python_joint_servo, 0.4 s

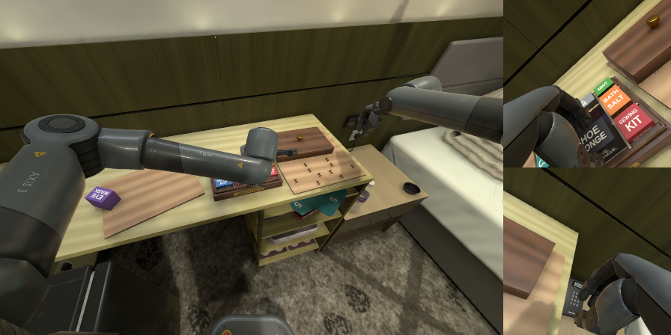R joints 86 72 -99 73 96 -38 21, 729 -419 141, -1 1 -100, 100 0 -1, 13, tips 17 32 124, 25 62 125, 6 62 124, -13 40 66. L joints 82 41 -90 110 47 -84 108, 569 0 87, -1 4 -100, -97 -26 0, 34, tips 17 -19 123, 26 -69 124, 6 -69 125, -13 -42 57. Torso joints 665. Base. Camera 130 1 560, 69 1 -73, 2 -100 0
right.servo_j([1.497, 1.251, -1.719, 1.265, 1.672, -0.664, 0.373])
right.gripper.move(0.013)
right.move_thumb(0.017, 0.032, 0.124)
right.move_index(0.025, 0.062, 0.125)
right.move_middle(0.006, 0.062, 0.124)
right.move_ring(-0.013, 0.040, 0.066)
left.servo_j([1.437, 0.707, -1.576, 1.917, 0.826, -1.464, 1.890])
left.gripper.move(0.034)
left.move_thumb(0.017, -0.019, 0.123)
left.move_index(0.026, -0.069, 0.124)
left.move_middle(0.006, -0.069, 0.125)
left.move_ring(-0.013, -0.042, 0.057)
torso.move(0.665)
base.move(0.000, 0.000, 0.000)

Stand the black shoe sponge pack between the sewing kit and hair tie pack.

right.servo_j([1.498, 1.252, -1.720, 1.267, 1.671, -0.664, 0.374])
right.move_ring(-0.013, 0.040, 0.067)
left.servo_j([1.400, 0.684, -1.604, 1.888, 0.777, -1.440, 1.907])
left.gripper.move(0.019)
left.move_thumb(0.018, -0.026, 0.122)
left.move_index(0.026, -0.066, 0.124)
left.move_middle(0.006, -0.064, 0.124)
left.move_ring(-0.013, -0.041, 0.058)
